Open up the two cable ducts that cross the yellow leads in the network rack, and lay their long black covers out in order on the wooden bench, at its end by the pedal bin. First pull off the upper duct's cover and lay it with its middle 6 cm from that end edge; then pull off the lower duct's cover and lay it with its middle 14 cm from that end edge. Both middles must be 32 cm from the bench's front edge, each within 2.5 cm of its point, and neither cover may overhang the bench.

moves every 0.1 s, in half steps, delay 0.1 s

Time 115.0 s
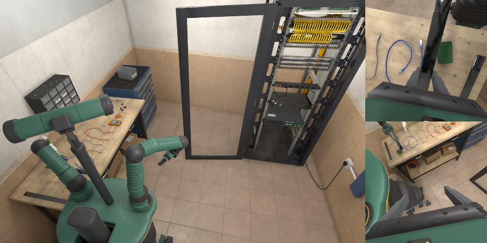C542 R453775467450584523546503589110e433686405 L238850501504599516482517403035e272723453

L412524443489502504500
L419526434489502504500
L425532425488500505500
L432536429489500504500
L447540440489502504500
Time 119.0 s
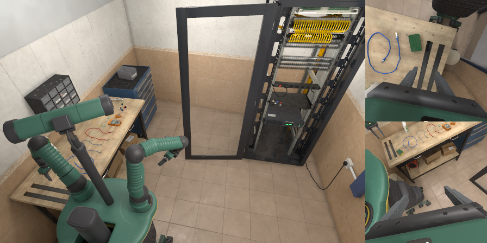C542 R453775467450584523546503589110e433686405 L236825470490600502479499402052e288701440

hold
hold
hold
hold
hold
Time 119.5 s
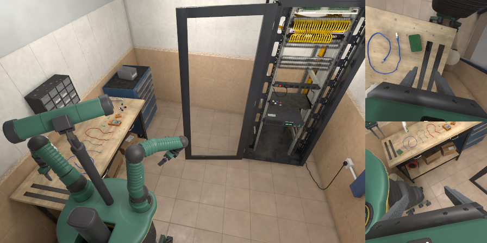C542 R453775467450584523546503589110e433686405 L236825470490600501479499402052e288701440

hold
hold
hold
hold
hold
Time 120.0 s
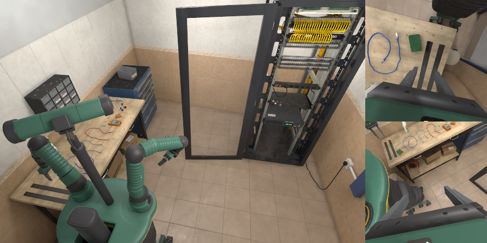C542 R453775467450584523546503589110e433686405 L236826470491600501479499402052e288701440

done
